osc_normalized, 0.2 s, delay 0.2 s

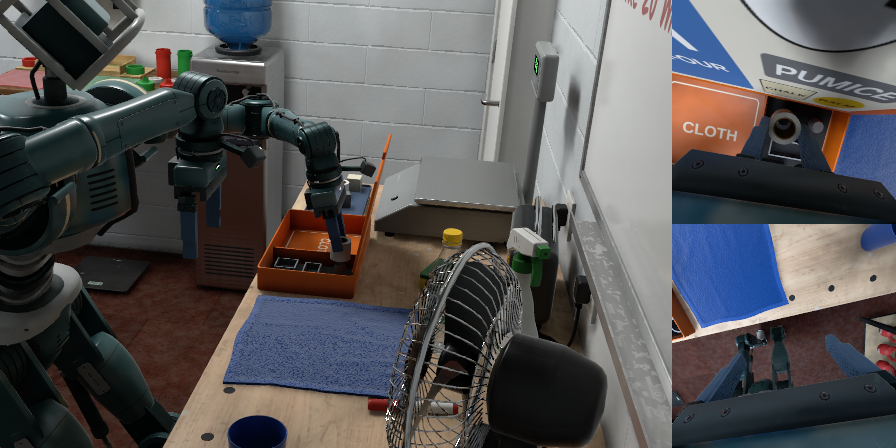R 351 -224 1122, 0 0 -100, 0 -100 0, 110. L 508 179 958, 24 0 -97, -1 -100 0, 39. Base. Camera 685 -1337 1612, -11 92 -38, 99 14 4

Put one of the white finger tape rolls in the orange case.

[0.000, 0.000, 0.000, 0.000, 0.000, 0.000, -1.00, 0.000, -0.002, -0.070, 0.003, -0.005, -0.006, 0.37, 0.000, 0.000, 0.000]
